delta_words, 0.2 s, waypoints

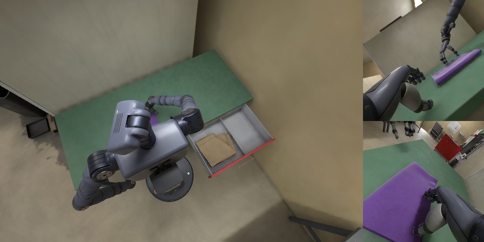R -295 1319 569, -1 100 0, -86 -1 -50, 83, tips 15 -2 125, 21 96 126, 4 96 125, -12 96 122, -28 96 107. L -377 1287 246, -18 71 68, 18 70 -69, 56, tips 15 -11 124, 21 -82 125, 4 -82 125, -13 -83 121, -28 -85 109. Base. Camera 2183, 1 92 38, 100 -1 0

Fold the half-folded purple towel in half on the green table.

R down 3 ccw 1 close 1t500500500i500500500m500501500r500500500l500501499 L right 3 down 2 near 7 tipaway 1 tipleft 1 open 1t500500500i500500500m500501500r500501500l501500500 B500500500
